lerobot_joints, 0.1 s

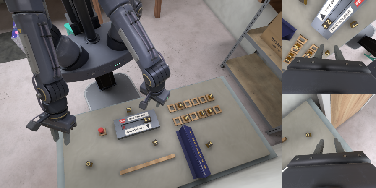R joints -47 41 -59 121 -33 13 75, 464 -295 119, 36 -36 -86, -70 -71 0, 36. L joints -52 59 -58 93 30 56 108, 488 104 105, -2 5 -100, -89 -45 0, 36. Torso joints 516. Base. Camera 726 -86 723, -43 23 -88, 47 88 0
{"right_j1.pos": -46.7, "right_j2.pos": 40.7, "right_j3.pos": -58.9, "right_j4.pos": 120.5, "right_j5.pos": -33.4, "right_j6.pos": 12.7, "right_j7.pos": 75.0, "right_grip.pos": 33, "left_j1.pos": -52.1, "left_j2.pos": 59.3, "left_j3.pos": -57.8, "left_j4.pos": 93.0, "left_j5.pos": 29.9, "left_j6.pos": 55.7, "left_j7.pos": 108.0, "left_grip.pos": 33, "t1.pos": 515.9, "forward.pos": 0.0, "left.pos": 0.0, "turn_left.pos": 0.0}

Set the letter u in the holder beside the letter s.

{"right_j1.pos": -46.8, "right_j2.pos": 40.7, "right_j3.pos": -58.9, "right_j4.pos": 120.5, "right_j5.pos": -33.4, "right_j6.pos": 12.7, "right_j7.pos": 75.0, "right_grip.pos": 33, "left_j1.pos": -51.2, "left_j2.pos": 54.9, "left_j3.pos": -58.1, "left_j4.pos": 99.1, "left_j5.pos": 34.2, "left_j6.pos": 50.3, "left_j7.pos": 108.3, "left_grip.pos": 33, "t1.pos": 515.9, "forward.pos": -0.1, "left.pos": 0.1, "turn_left.pos": 0.0}
